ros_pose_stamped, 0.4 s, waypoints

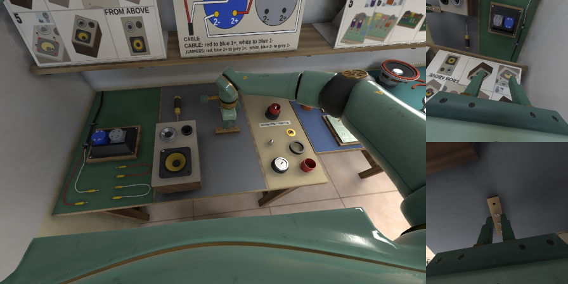R 527 -92 59, 0 0 -100, 100 2 0, 18. L 578 422 473, 23 -11 -97, 3 99 -11, 53. Base. Head -5 59. Camera 127 -6 595, 51 -4 -86, -9 -100 0
right_pose: {position: {x: 0.5270, y: -0.0921, z: 0.0588}, orientation: {x: -0.701, y: -0.713, z: 0.000, w: 0.001}}
right_gripper: {position: 0.0178}
left_pose: {position: {x: 0.5784, y: 0.4218, z: 0.4729}, orientation: {x: 0.006, y: 0.991, z: -0.054, w: 0.118}}
left_gripper: {position: 0.0535}
base: {forward: 0.0000, left: 0.0000, turn_left: 0.000}
head: {pan: -0.085, tilt: 1.036}

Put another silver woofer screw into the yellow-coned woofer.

right_pose: {position: {x: 0.5268, y: -0.0916, z: 0.0358}, orientation: {x: -0.701, y: -0.713, z: -0.001, w: -0.001}}
left_pose: {position: {x: 0.5781, y: 0.4219, z: 0.4729}, orientation: {x: 0.007, y: 0.991, z: -0.054, w: 0.119}}
base: {forward: 0.0001, left: 0.0002, turn_left: 0.000}
